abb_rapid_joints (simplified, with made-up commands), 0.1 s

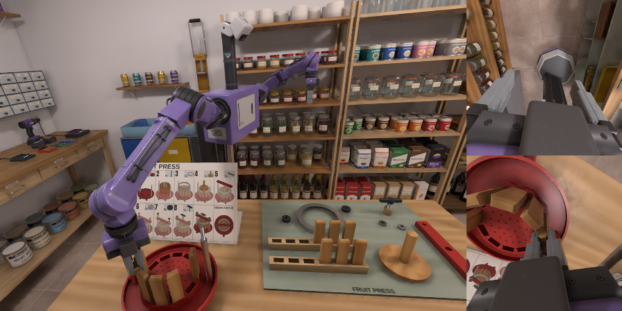R joints 136 53 -67 62 48 -69 -40, 193 -796 152, 0 -1 -100, -52 -85 1, 13. L joints 159 75 49 121 -15 -132 104, 375 321 381, 0 0 -100, 22 -97 0, 94. Torso joints 835. Base. Camera 642 -1009 625, -48 78 -40, 87 49 -7
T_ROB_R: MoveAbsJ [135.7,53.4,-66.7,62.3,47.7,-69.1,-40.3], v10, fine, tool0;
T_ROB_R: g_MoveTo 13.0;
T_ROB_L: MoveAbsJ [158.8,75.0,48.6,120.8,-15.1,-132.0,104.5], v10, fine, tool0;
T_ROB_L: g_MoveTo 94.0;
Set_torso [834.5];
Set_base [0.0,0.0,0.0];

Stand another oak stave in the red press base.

T_ROB_R: MoveAbsJ [135.7,53.6,-66.6,62.1,47.8,-69.1,-40.3], v10, fine, tool0;
T_ROB_R: g_MoveTo 29.0;
T_ROB_L: MoveAbsJ [158.8,74.8,48.7,120.7,-15.1,-131.9,104.4], v10, fine, tool0;
